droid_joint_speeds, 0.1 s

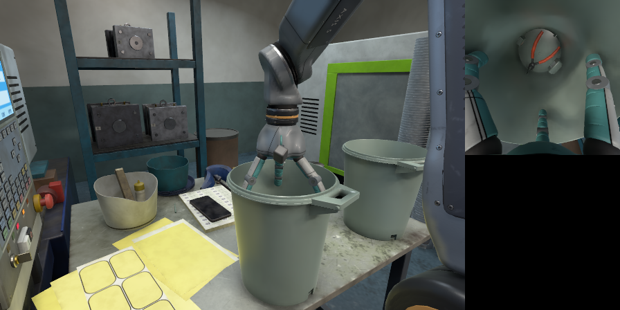R joints 9 5 123 -16 61 -45, 397 -52 198, 0 0 -100, 94 34 1, 142, tips 0 -93 138, 71 42 148, -72 42 148. Torso joints 411. Camera 29 264 431, 83 -48 -29, -50 -87 -1

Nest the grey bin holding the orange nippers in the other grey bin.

[0.13, -0.21, -0.51, -0.25, 0.92, -0.37, 0.00, 0.000, 0.005, 0.012, 0.000, 0.000, 0.010, 0.000, 0.000, 0.000, 0.000]
